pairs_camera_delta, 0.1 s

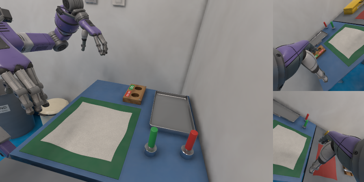R -260 12 321, -9 87 48, 91 27 -31, 96, tips 15 -12 123, 21 106 124, 4 106 125, -13 107 122. L -217 -198 679, -9 87 48, -91 -27 31, 96, tips 15 12 123, 21 -106 124, 4 -106 125, -13 -107 122. Base. Camera 397, 9 -87 -48

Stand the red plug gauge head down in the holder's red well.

R: position x=+0 y=+0 z=+0 | L: position x=+0 y=+0 z=+0 | base forward=+27 left=+34 turn_left=+2.1
